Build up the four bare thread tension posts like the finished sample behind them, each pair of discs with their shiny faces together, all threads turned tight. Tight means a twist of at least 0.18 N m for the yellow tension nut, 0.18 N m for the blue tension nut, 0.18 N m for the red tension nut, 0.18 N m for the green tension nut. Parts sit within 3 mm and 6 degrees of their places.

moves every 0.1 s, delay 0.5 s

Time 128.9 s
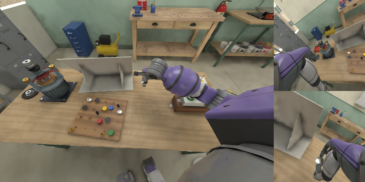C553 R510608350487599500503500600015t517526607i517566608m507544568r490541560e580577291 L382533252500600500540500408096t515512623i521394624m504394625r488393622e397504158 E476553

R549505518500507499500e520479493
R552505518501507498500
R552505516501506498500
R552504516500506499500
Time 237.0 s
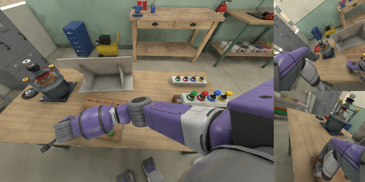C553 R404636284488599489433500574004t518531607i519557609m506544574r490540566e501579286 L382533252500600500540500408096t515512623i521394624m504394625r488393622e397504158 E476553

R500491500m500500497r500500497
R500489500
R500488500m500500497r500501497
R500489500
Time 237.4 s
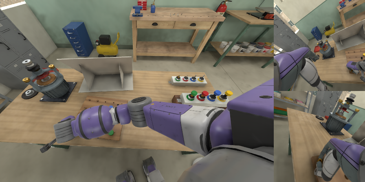C553 R404636284488599489433500574003t518533606i518557609m506544571r490540563e501579286 L382533252500600500540500408096t515512623i521394624m504394625r488393622e397504158 E476553

R500491500
R500494501i501494497m500501498r500501499
R500497500
hold
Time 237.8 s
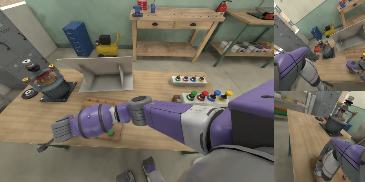C553 R404633283488599489433500574003t518533606i518558609m507544568r490540560e501578287 L382533252500600500540500408096t515512623i521394624m504394625r488393622e397504158 E476553

hold
hold
R502495502e501493509
R507488504e503487517
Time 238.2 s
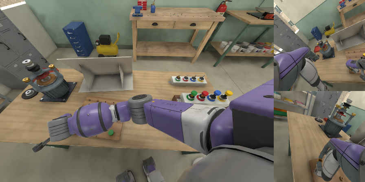C553 R404629284488599489433500574003t518533606i518558609m507544565r490542558e501578288 L382533252500600500540500408096t515512623i521394624m504394625r488393622e397504158 E476553

R518482511e514489523
R529479517e526494525
R537479522499502500500e534497526
R542479524499504500500e538496525
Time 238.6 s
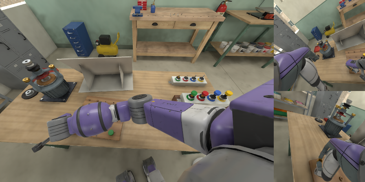C553 R405628283488599489433500574003t518533606i518558609m507545564r490542557e501578288 L382533252500600500540500408096t515512623i521394624m504394625r488393622e397504158 E476553

R544479525500506500500e539495522
R543479525500507499500e539495518
R544479526500508499500e539498513
R544480526500509499500e539497511
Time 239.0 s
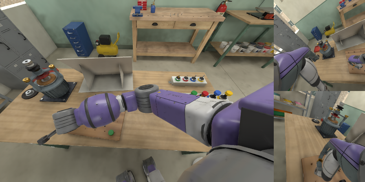C553 R414621289487599489433500575003t518533606i518558609m507545564r490542557e507574297 L382533252500600500540500408096t515512623i521394624m504394625r488393622e397504158 E476553

R544480525500509499500e539493510
R545480526500509500500e540490510
R545482526500510500500e541489508
R545484526499510499500e541488505
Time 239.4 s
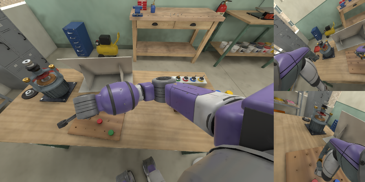C553 R433611299486599490441500580003t518533606i518558609m507545564r490542557e524572306 L382533252500600500540500408096t515512623i521394624m504394625r488393622e397504158 E476553

R545485526500509499500e541487502
R546489527500509499500e544486500
R547491528500510500500e545485497
R546493527500509500500e544484493
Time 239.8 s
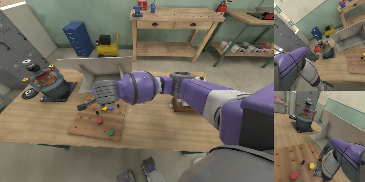C553 R452603310485599492452500588003t518533606i518558609m507545564r490542557e542569311 L382533252500600500540500408096t515512623i521394624m504394625r488393622e397504158 E476553

R547496527500509499500e544483490
R547498527500509499500e543482487
R548501527500510500500e541482484
R547503527500510500500e538482483
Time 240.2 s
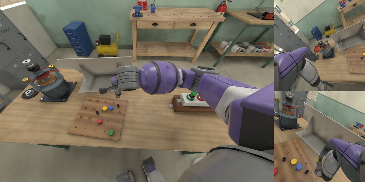C553 R472597321484599494465500594003t518533606i518558609m507545564r490542557e560564312 L382533252500600500540500408096t515512623i521394624m504394625r488393622e397504158 E476553

R547506527500509499500e534482482
R546508527500509500500e530481482
R546511526500509500500
R547512527500510500500
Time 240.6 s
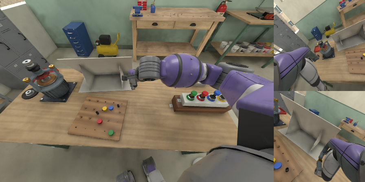C553 R492596333484599496478500598003t518533606i518558609m507545564r490542557e579557307 L382533252500600500540500408096t515512623i521394624m504394625r488393622e397504158 E476553

R545512526500509500500
R546513526500509500500
R546513524501509500500
R548513524501510500500
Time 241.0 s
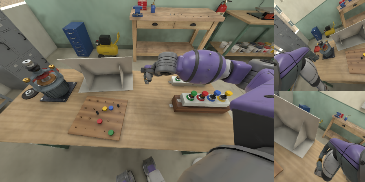C553 R513599344483599498492500600003t518533606i518558609m507545564r490542557e594549299 L382533252500600500540500408096t515512623i521394624m504394625r488393622e397504158 E476553

R548512523500510500500
R548511522500509499500
R550510522500509499500t499502499i501493496
R551509520500509500500
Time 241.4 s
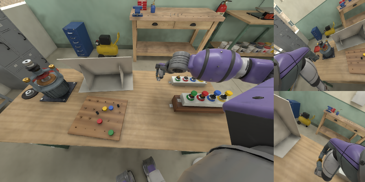C553 R532604355483599500505501600003t518533606i518558609m507545564r490542557e602542292 L382533252500600500540500408096t515512623i521394624m504394625r488393622e397504158 E476553

R551507518500508500500
R551506516501506500500
R552504514501504500500
R550503512500502500500
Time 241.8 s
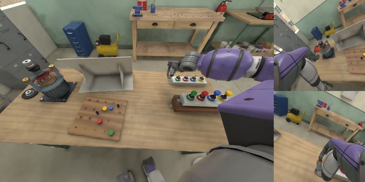C553 R553609365484599503519500598003t518533606i518558609m507545564r490542557e606538288 L382533252500600500540500408096t515512623i521394624m504394625r488393622e397504158 E476553

R544505509500501499500
R533509506
R521512504
R509513502
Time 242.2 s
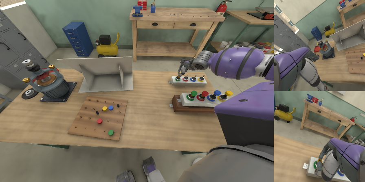C553 R576612372484599505529500596003t517533607i518558609m507545564r490542557e609535285 L382533252500600500540500408096t515512623i521394624m504394625r488393622e397504158 E476553

R503508500
R501503500
hold
hold
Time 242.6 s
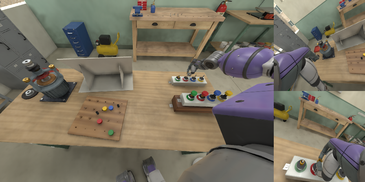C553 R593615376484599505531500595003t517533607i518558609m507545564r490542557e609534284 L382533252500600500540500408096t515512623i521394624m504394625r488393622e397504158 E476553

hold
R499501500
R499502500
R499503500
R500503500
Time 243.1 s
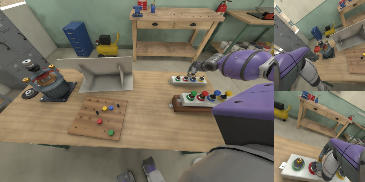C553 R594618376484599505531500595003t517533607i518558609m507545564r490542557e609536285 L382533252500600500540500408096t515512623i521394624m504394625r488393622e397504158 E476553

R500503500
R500503500
R500503500
R500503500
R500504500
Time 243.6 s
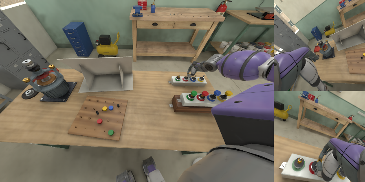C553 R594619376484599505531500595003t517533607i518558609m507545564r490542557e609536285 L382533252500600500540500408096t515512623i521394624m504394625r488393622e397504158 E476553

R500505500
R500506500
R500506500
R500505500
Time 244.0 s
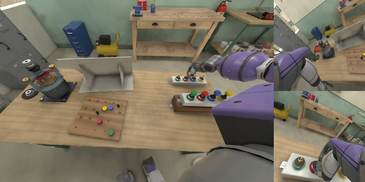C553 R594620376484599505531500595003t517533607i518558609m507545564r490542557e608537286 L382533252500600500540500408096t515512623i521394624m504394625r488393622e397504158 E476553

R500505500
R500505500
R500504500
R500502500
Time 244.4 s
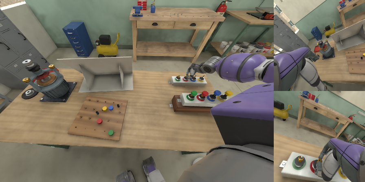C553 R594622376484599505531500595003t517533607i518558609m507545564r490542557e608538286 L382533252500600500540500408096t515512623i521394624m504394625r488393622e397504158 E476553

R500501500
R500501500
hold
hold
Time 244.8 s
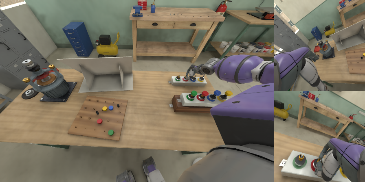C553 R594624376484599505531500595003t517533607i518558609m507545564r490542557e607540286 L382533252500600500540500408096t515512623i521394624m504394625r488393622e397504158 E476553

Rt500502499i501495497
Rt500501499i500498499
Rt500499500i500501500
Rt500498500i500501500
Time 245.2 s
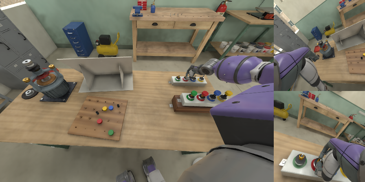C553 R594625376484599505531500595003t517533607i518558609m507545564r490542557e607540286 L382533252500600500540500408096t515512623i521394624m504394625r488393622e397504158 E476553

Rt500497500i500502500
Rt500497500i500502499
Rt500495500i499507500m500500502r500499501
Rt500494501i499509500m500499505r500499505
Rt500497500i499507500m500500506r500498506
Rm500500506r500499506
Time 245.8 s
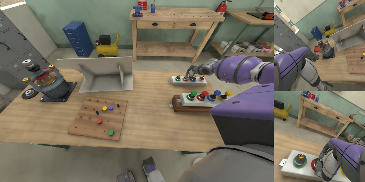C553 R594625376484599505531500595005t517532607i518559609m507545564r490542557e607540286 L382533252500600500540500408096t515512623i521394624m504394625r488393622e397504158 E476553

R500499500m500499505
R500493500i500500499r500500503
R500486500
R498478500
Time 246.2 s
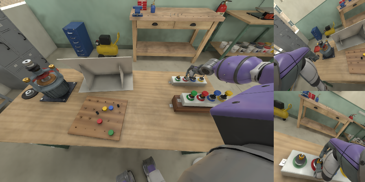C553 R594625376484599505531500595014t517526607i517565609m507544567r490541559e607540286 L382533252500600500540500408096t515512623i521394624m504394625r488393622e397504158 E476553

R493475499
R484481497
R472491495
R459497492500496500500
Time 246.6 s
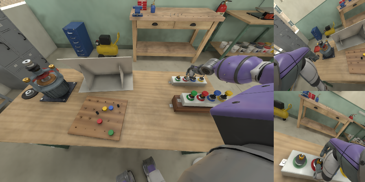C553 R594624376484599505531500595016t517525607i517569608m507543573r490540565e607539286 L382533252500600500540500408096t515512623i521394624m504394625r488393622e397504158 E476553

R451500489500493500500
R448501486500489500500
R446501484500486501500e496503506
R446502482499485501500e494505508
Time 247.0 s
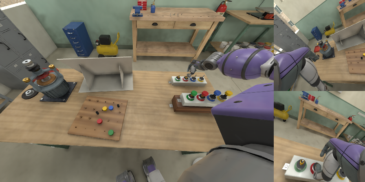C553 R590615376485599505531500595015t517526607i517568607m507543574r490540566e609535285 L382533252500600500540500408096t515512623i521394624m504394625r488393622e397504158 E476553

R448502482500484500500
R449505479500484500500
R448505478500484501500
R450505478499485500500
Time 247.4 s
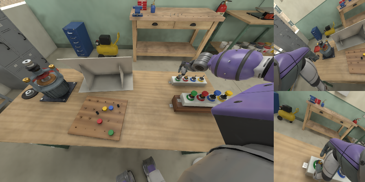C553 R571614371485599504522500598015t517526607i517568607m507543574r490540566e608536286 L382533252500600500540500408096t515512623i521394624m504394625r488393622e397504158 E476553

R450505477499485500500
R450505475500484500500
R452505474500484500500
R452506474500484501500
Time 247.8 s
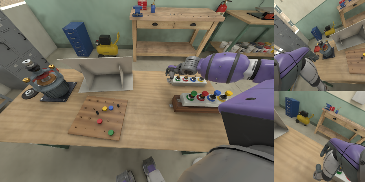C553 R548615363484599500498500600015t517526607i517568607m507543574r490540566e606540289 L382533252500600500540500408096t515512623i521394624m504394625r488393622e397504158 E476553

R451506475500485501500e480517513
R451506474500485500500
R451505474500484500500
R451506473499484500500
